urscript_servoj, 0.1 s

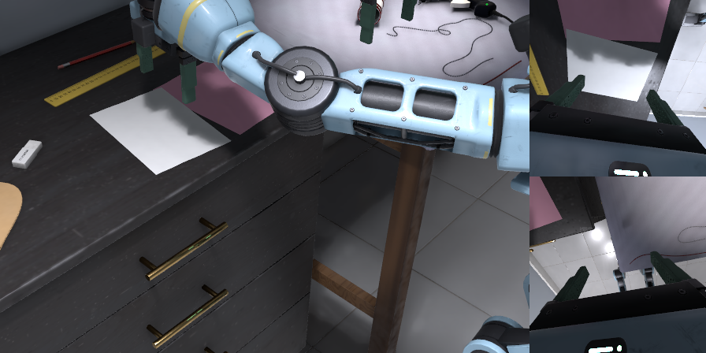R joints 133 4 -79 82 -83 103 -100, 497 44 168, -1 0 -100, 0 -100 0, 110. L joints 119 31 -49 46 58 -112 89, 674 394 132, -1 -1 -100, -99 14 1, 110. Torso joints 268. Camera -150 1082 780, 52 -59 -62, -74 -68 2
servoj([2.3283, 0.0683, -1.3748, 1.4373, -1.4513, 1.7894, -1.7445]) # right
rq_move(0) # right
servoj([2.0793, 0.5391, -0.8524, 0.7999, 1.0199, -1.9613, 1.5525]) # left
rq_move(0) # left
set_torso([0.268])

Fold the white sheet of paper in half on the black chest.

servoj([2.3488, 0.0606, -1.3300, 1.4440, -1.4621, 1.8334, -1.7258]) # right
servoj([2.0916, 0.5275, -0.7611, 0.8292, 0.9476, -2.0232, 1.5478]) # left
set_torso([0.245])
